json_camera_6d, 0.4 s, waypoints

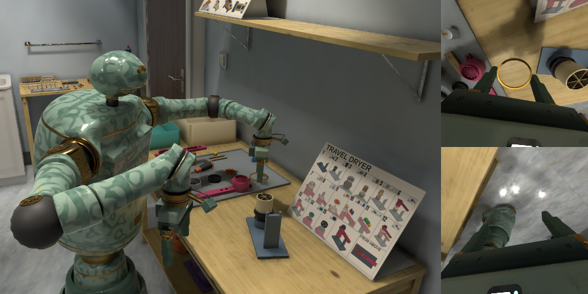R -103 231 947, -3 93 37, -23 36 -91, 110. L 145 103 1496, -4 93 37, -6 37 -93, 70. Base. Camera 792, 3 -93 -38
{"right": {"position": [-0.103, 0.231, 0.947], "rotation": [0.972, 0.117, -0.203, -0.231, 0.357, -0.905], "gripper": 0.110}, "left": {"position": [0.145, 0.103, 1.496], "rotation": [0.997, 0.057, -0.045, -0.063, 0.370, -0.927], "gripper": 0.070}, "base": [0.000, 0.000, 0.000]}

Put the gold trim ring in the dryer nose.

{"right": {"position": [-0.103, 0.231, 0.947], "rotation": [0.972, 0.117, -0.203, -0.231, 0.358, -0.905], "gripper": 0.110}, "left": {"position": [0.153, 0.141, 1.367], "rotation": [0.998, 0.048, -0.032, -0.048, 0.371, -0.927], "gripper": 0.065}, "base": [0.000, 0.000, 0.000]}
